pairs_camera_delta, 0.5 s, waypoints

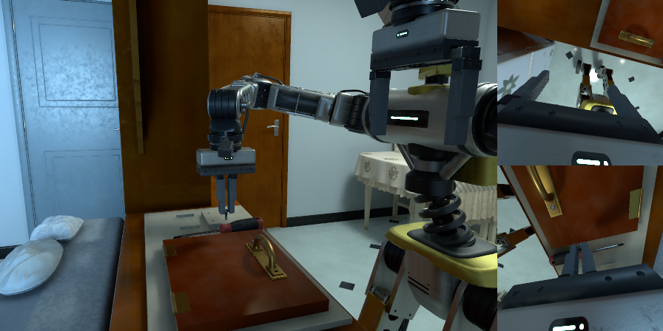R -46 86 704, 0 98 18, -96 5 -29, 8. L 194 -43 406, 0 98 17, -30 -17 94, 110. Base. Camera 298, 0 -98 -17

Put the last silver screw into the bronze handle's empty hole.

R: position x=+54 y=+25 z=-141 rotation rx=-0.4 ry=-0.5 rz=-0.2 grip=-8 | L: position x=+0 y=+0 z=+0 | base forward=+0 left=+0 turn_left=+0.0
